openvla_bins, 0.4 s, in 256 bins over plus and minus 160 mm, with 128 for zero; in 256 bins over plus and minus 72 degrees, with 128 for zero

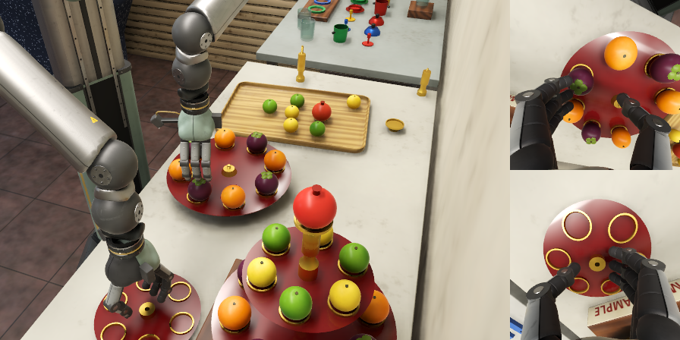R -214 242 876, 0 77 63, 67 -47 58, 43, tips 0 -32 145, 23 29 146, 0 29 146, -23 29 146. L -124 -17 1069, 0 77 64, 6 -63 77, 67, tips 0 43 145, 23 -42 147, 0 -42 147, -23 -41 147. Base. Camera 1585, 0 -78 -63

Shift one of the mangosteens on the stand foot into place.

128 128 128 128 128 128 87 128 128 128 128 128 128 128 128 128 128 128 128 120 145 119 128 129 129 137 128 128 128 128 128 128 128 128 128 128 128 128 128 128 128
